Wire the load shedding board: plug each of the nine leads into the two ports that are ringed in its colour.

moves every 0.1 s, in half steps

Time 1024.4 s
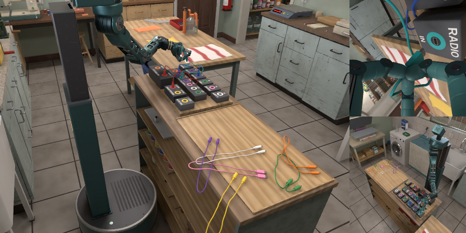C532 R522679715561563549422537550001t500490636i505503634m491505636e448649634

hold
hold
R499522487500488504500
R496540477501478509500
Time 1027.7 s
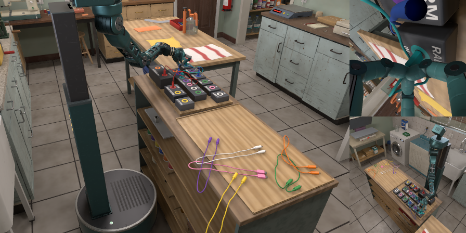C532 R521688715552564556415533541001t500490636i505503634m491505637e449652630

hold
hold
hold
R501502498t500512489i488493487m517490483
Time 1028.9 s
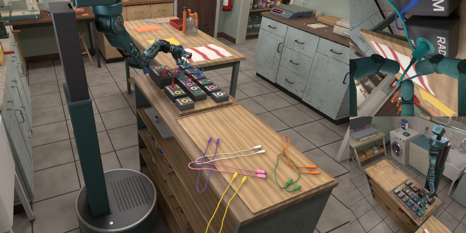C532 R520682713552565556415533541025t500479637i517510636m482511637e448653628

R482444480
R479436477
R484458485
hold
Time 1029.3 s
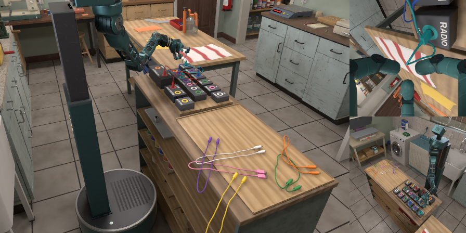C532 R516672709552565556415533541025t500479637i518510636m482511637e446656626

hold
hold
hold
hold
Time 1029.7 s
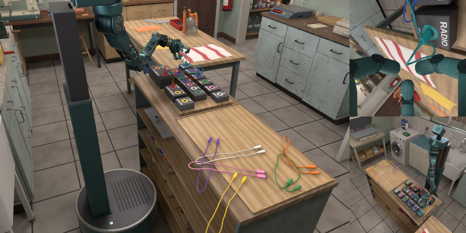C532 R516672710552565556415533541025t500479637i518510636m482511637e446656626

R506474490508506501500t500498500i502501500m499501500
R514454480519514506500
R527458464529526514500
R540472447533534524500
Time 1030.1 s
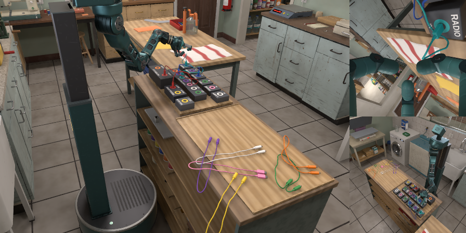C532 R521664704556559558420519557028t500478637i519511637m481511637e448656625

R546482439534538528500
R545486436535538531500
R542490433537538532500
R537492429536538529500
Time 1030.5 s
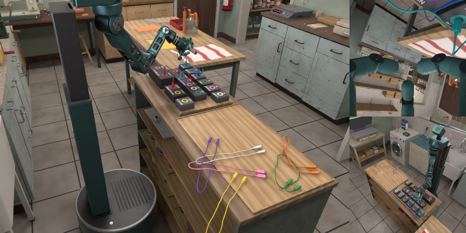C532 R530661689559557558440483578028t500477637i519511637m481511637e453656622

R534494421536538527500
R531496416539536526500
R526496412542534525500
R523496408542534523500
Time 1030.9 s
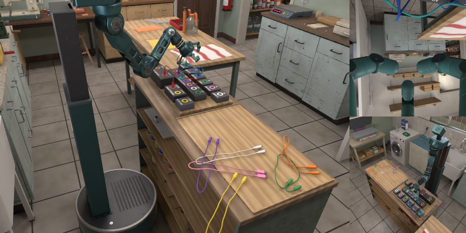C532 R537660671564551558469449580028t500477637i519511637m481511637e457659613

R523498404545534522500
R521500403545534522500
R519500402545532522500
R520498400543532521500
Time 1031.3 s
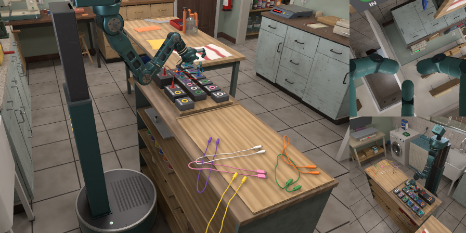C532 R541659649571542557498421561028t500477637i519511637m481511637e458663601

R519498398543532521500
R517500397544534520500
R515502398544534520500
R514500400544534520500
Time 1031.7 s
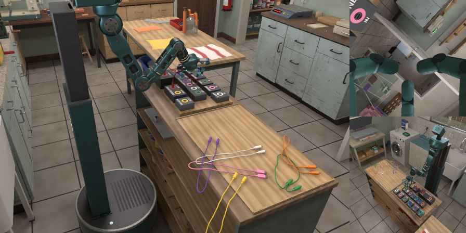C532 R545659629578536551521408533028t500477637i519511637m481511637e457666589

R513500402545536518500
R513502402543538517500
R512500404543538517500
R511500407543538517500
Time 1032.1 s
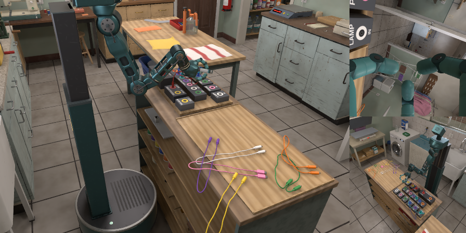C532 R548659604587531538538408488028t500477637i519511637m481511637e455668580

R511502407543538517500
R512504410542538519500
R509504413542538519500
R508504415542538519500
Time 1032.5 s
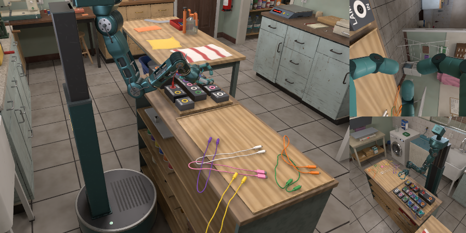C532 R550660584591534522541425449028t500477637i519511637m481511637e454668573

R508506415541538521500
R507508417543538521500
R506510419542536523500
R504510420542534525500
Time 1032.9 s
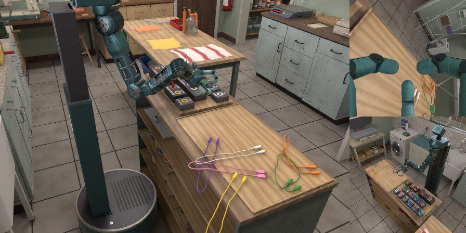C532 R551662565589545510533453418028t500477637i519511637m481511637e456667567

R502510423544534526500
R502512425543534528500
R501514427543530528500
R498516428542530530500
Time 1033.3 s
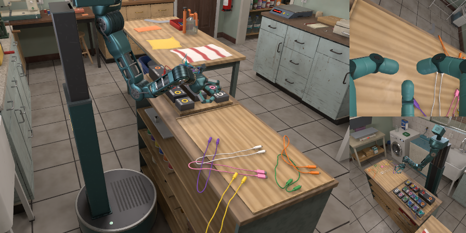C532 R551665549580560507517489402028t500477637i519511637m481511637e460663558

R498518430541528531500
R496520434542528534500
R493522435542528536500
R491526436540526535500
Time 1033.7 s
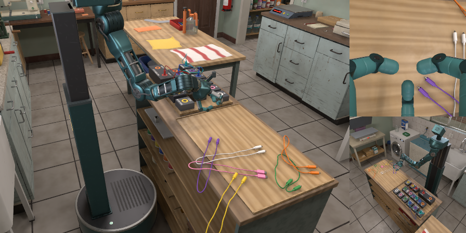C532 R550670534563576514494523403028t500477637i519511637m481511637e464658548

R488532439539526537500
R482538441538528539500
R479546440535530537500
R476552435531532536500
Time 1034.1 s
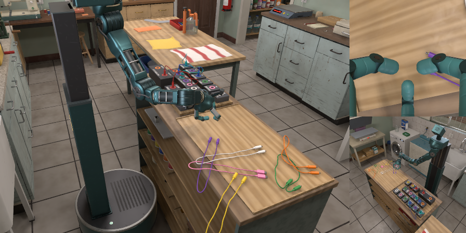C532 R545680521544586526465543417028t500477637i519511637m481511637e467651539

R473560431527538534500
R473564431523544529500
R482562452517538522500
R494552476511530515500
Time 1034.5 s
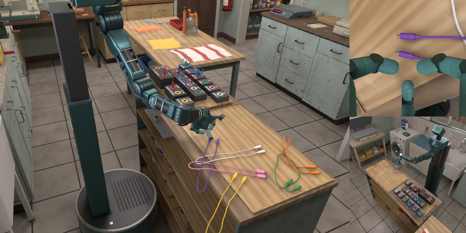C532 R540693509535589530435546439028t500477637i519511637m481511637e466647532

R501532492504518506500
hold
hold
hold
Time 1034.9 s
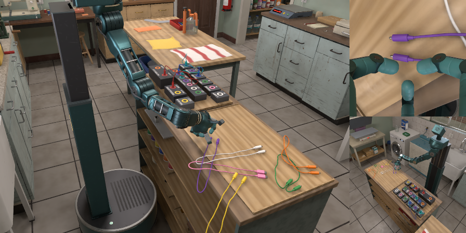C532 R540696509535589529431546443028t500477637i519511637m481511637e465648532

R516522515500498500500
R528542526
R523542522
R511534511
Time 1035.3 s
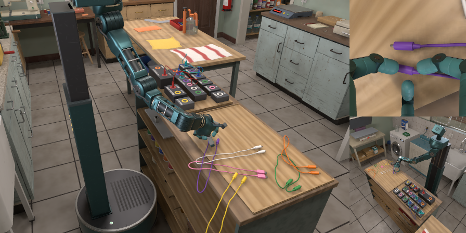C532 R545704513535589529432546443028t500477637i519511637m481511637e468646533

R502524501
R499514497
R498506499
hold
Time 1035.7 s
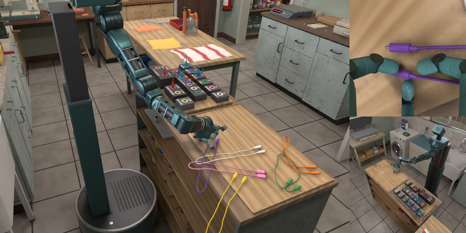C532 R545706512535589529432546443028t500477637i519511636m481511636e469645532

hold
Rt500504500i498499500m502499500
Rt500506500i496498500m504498500
hold
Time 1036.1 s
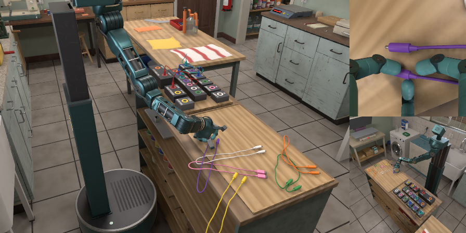C532 R545706512535589529432545443022t500482637i517510636m483510636e469645532

R500502500t500504500i496498500m504498500
Rt500504500i496498500m504498500
Rt500504500i496498501m504498501
Rt500499499i496498500m502499500
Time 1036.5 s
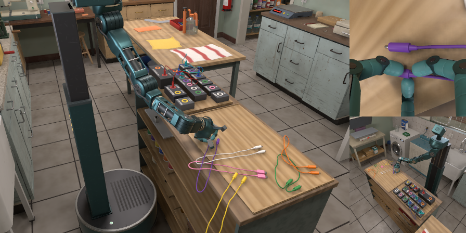C532 R545706512535589529432546443015t500485637i513508637m486508637e469645532

Rt500499499i496498500m500500499
Rt500501499i499499499m502499499
Rt500504498i497498497m504497497
Rt500505498i496498497m506497497
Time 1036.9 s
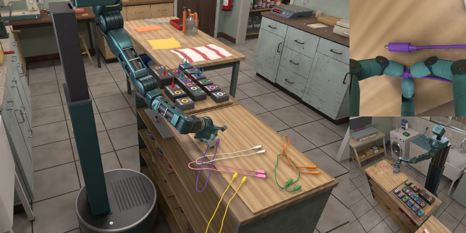C532 R545706512535589529432546443013t500484636i511507636m486508637e469645532

R500498500i496498497
R500494500t500505498m507496496
R500488500
R500484500t500502499
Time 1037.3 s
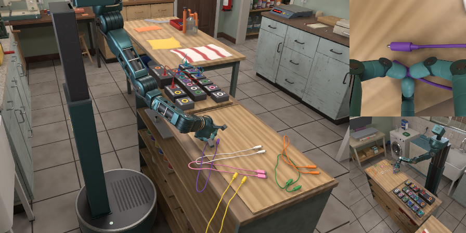C532 R545705512535589529432546443009t500489634i510506635m487507636e469646532

R502478501
R502474501t500502500i496498498m504498498
R500468500t500501500
R500466500
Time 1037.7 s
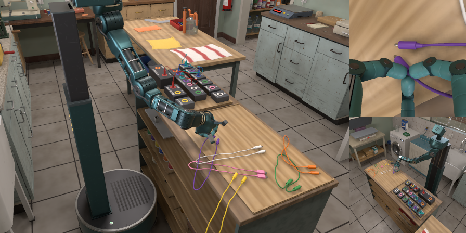C532 R545699512535589529432545443006t500489635i510506635m490506635e468647533

R500476500t500501500i497498498
R499492502m503498498
hold
hold
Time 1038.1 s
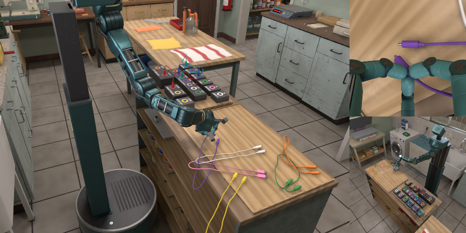C532 R545697513535589529432546443006t500490635i510506636m490506636e468648534

R504472512502490501500t500502499i496498497m504498497
R507442526504482501500t500504497i492495494m508495494
R514426551503476508500t500507495i488493491m512493491
R519422572505474515500
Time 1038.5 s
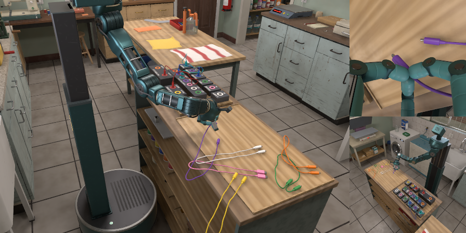C532 R547684521527590536439544435002t500493632i509505635m491505635e471645534

R519426587506476522500t500504498
R516434595508480529500t500505498i487493490m513493490
R509448602508486540500t500506497i486492488m514492488
R503462607508490550500t500507496i484491486m516491486
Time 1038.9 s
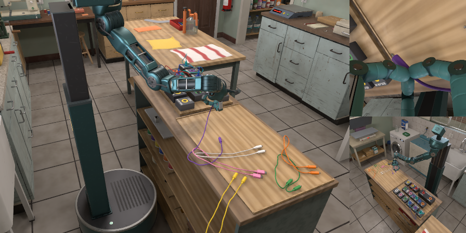C532 R549671542498591542438532429001t500494632i509505636m491505636e483639539

R498474607503494557500
R496482608495496561500t500507496
R494488607487496559500
R490492606476496555500
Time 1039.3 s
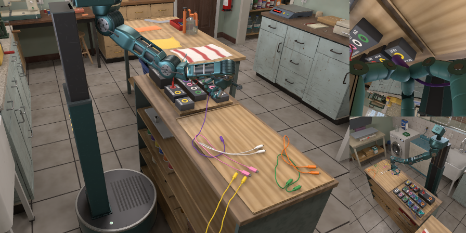C532 R546668565457583537433498426001t500494632i509505636m491505636e496629551

R489494610464492548500
R485496613455488538500
R484498612448482527500
R483500609445476515500
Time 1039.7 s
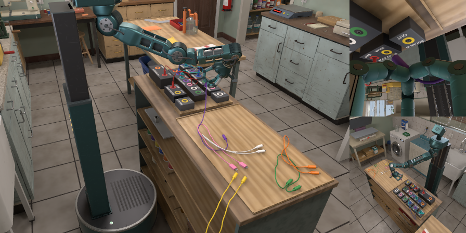C532 R542667589434575502447455428001t500494632i509505636m491505636e505621573

R481500607445470504500
R480502606448466496500
R476502604451462489500
R472504607455460482500
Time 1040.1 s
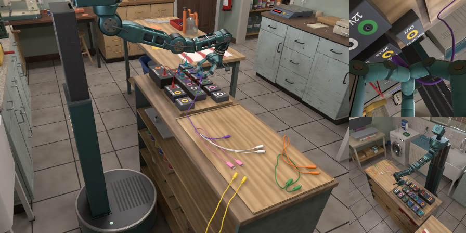C532 R538667611443570456462431439001t500495632i509505636m491505636e503618601

R467506612463458479500
R461506614473456476500
R455508609480456479500
R448512604488458482500
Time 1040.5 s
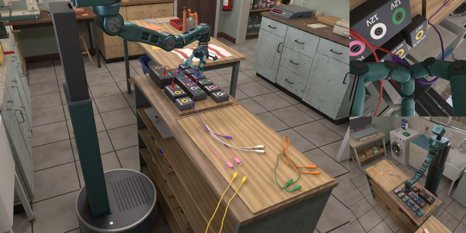C532 R531668631469566431469425442001t500495632i509505636m491505636e490623623

R441520599494458487500
R439526590501460492500
R454536561507464498500
R477542532509470504500
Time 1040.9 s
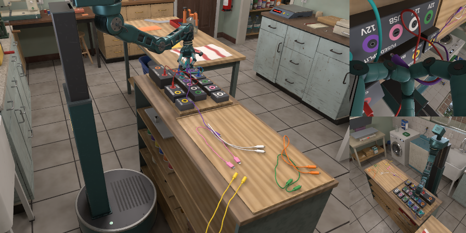C532 R519676651498567426484427434001t500495632i509505636m491505636e475631633

R492530510507482505500
hold
hold
hold
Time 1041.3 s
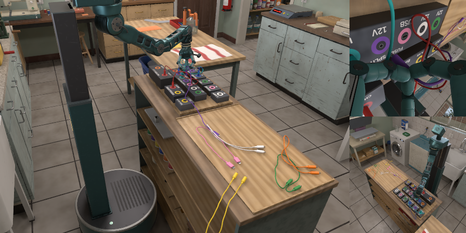C532 R519678651501569427489428431001t500495632i509505636m491505636e473634632

hold
hold
hold
hold
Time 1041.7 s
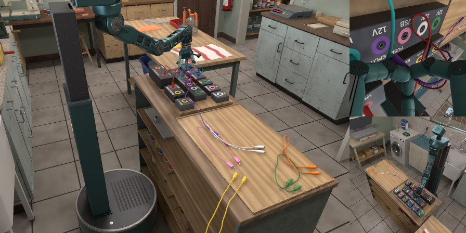C532 R519678651500569428489428432001t500495632i509505636m491505636e474634632

hold
hold
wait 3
R507520509500492506500
R512536518497486512500
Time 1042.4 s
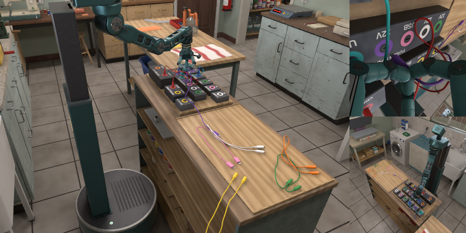C532 R520681653501568427494427432001t500495632i509505636m491505636e474633633

R505530509498490510500
R498516499
R495508491
R494506489
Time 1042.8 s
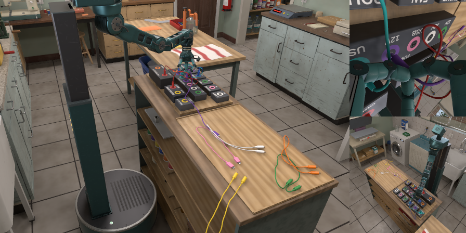C532 R520684653501568427498427432001t500495632i509505636m491505636e475630634

R494508489
R495508491
R497510497
R500510500
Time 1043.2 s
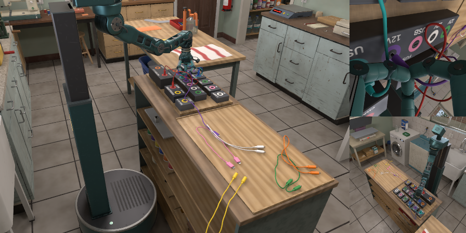C532 R519686651501568427498427432001t500495632i509505636m491505636e474634632

R501512503
R501518503
R502524501
R500526500
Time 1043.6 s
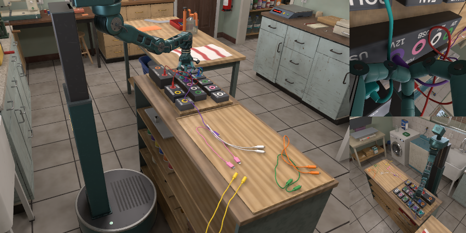C532 R519688652501568427498427432001t500495632i509505636m491505636e475632633

hold
R502518501i483490486m517490486
hold
R502516501
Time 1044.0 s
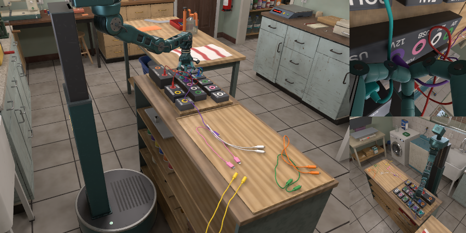C532 R519688652501568427498427432001t500495632i509505636m491505636e475632633

R502508501
R502498501
R502496501t500507496
hold
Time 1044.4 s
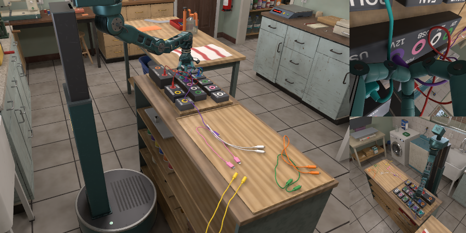C532 R519688652501568427498427432001t500495633i509505637m491505637e474633632

Ri482490485
Rt500508495
Ri482490484m518490484
Rm517490485
Rt500502497i488493489m512493489
